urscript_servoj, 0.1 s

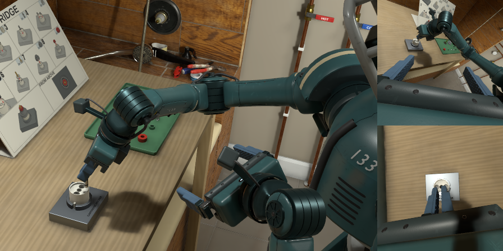R joints 57 36 -51 101 -139 97 58, 560 -213 112, 46 -11 -88, -23 -97 0, 8. L joints 42 20 -20 144 -113 88 36, 340 11 303, 36 -85 -39, -79 -50 35, 110. Torso joints 369. Base. Camera 495 687 870, -13 -81 -57, -99 9 9
servoj([1.0029, 0.6354, -0.8938, 1.7665, -2.4201, 1.7012, 1.0144]) # right
rq_move(237) # right
servoj([0.7388, 0.3507, -0.3537, 2.5095, -1.9805, 1.5390, 0.6209]) # left
rq_move(0) # left
set_torso([0.369])
set_base([0.000, 0.000, 0.0000])

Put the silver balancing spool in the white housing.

servoj([1.0112, 0.6250, -0.8982, 1.7132, -2.4254, 1.6700, 0.9866]) # right
rq_move(243) # right
set_base([0.000, 0.000, -0.0001])
